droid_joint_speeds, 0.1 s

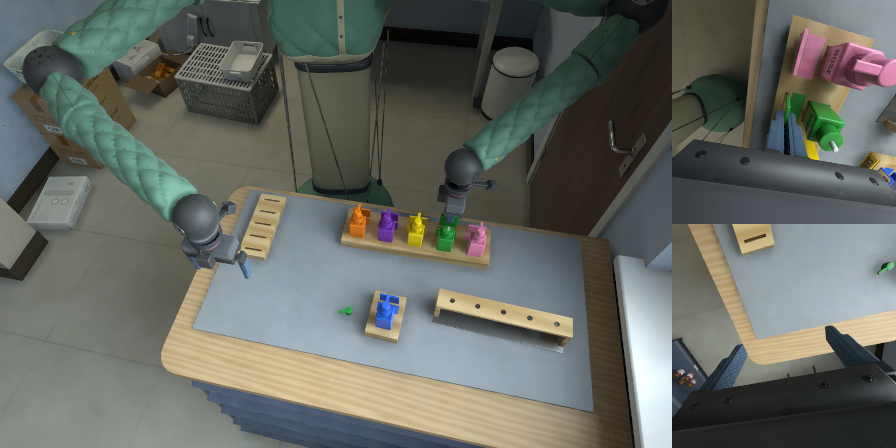R joints 84 43 -96 94 -95 81 -117, 834 -219 230, -1 0 -100, 20 98 0, 110. L joints 90 62 -123 119 72 -61 -40, 600 347 95, -1 0 -100, 98 -20 -1, 4. Torso joints 888. Base. Camera 1351 106 1159, -56 -6 -82, -3 100 -5

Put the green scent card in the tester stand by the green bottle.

[0.00, 0.00, 0.00, 0.00, 0.00, 0.00, 0.00, 0.00, -0.02, -0.01, 0.00, -0.03, -0.01, 0.02, -0.01, 1.00, 0.000, -0.001, 0.001, 0.01]
